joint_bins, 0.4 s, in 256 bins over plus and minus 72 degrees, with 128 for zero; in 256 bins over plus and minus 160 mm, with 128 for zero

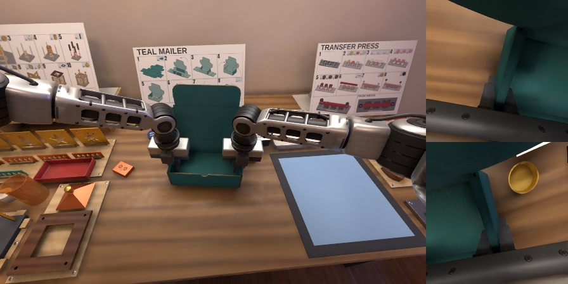R joints 70 22 -93 87 72 -79 67, 444 -63 850, -1 0 -100, 0 -100 0, 9. L joints 88 32 -118 94 86 -61 63, 442 147 848, -1 0 -100, 0 -100 0, 9. Torso joints 466. Base. Head 3 48. Camera 121 3 1337, 67 4 -74, 5 -100 0

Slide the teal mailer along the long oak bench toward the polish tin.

128 128 128 127 128 128 127 1 128 128 128 127 128 128 128 11 128 126 128 128 128 128
